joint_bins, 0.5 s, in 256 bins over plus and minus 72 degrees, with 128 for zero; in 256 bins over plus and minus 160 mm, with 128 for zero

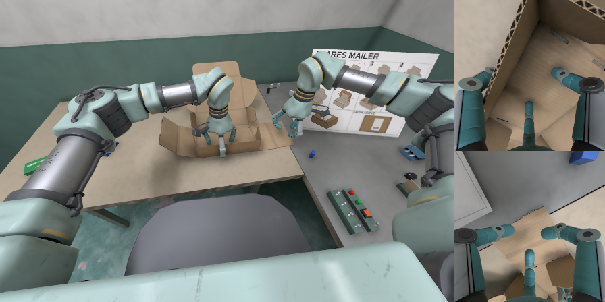R joints 92 50 -93 93 -119 105 67, 519 -296 38, -2 5 -100, -55 84 5, 46, tips 0 -35 138, 25 14 132, -25 15 133. L joints 86 8 -89 85 -127 110 104, 490 -26 18, -4 -1 -100, 46 89 -3, 82, tips 0 49 146, 42 -24 147, -43 -25 146. Torso joints 254. Base. Head -6 52. Camera 96 -9 482, 61 -6 -79, -11 -99 0

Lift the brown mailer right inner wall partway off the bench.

121 128 134 120 129 126 153 69 128 130 128 126 127 128 130 127 128 128 128 128 128 128 128 128 156 128 128 128 128 128 128 128 128 128 128 128 128 128 128 128
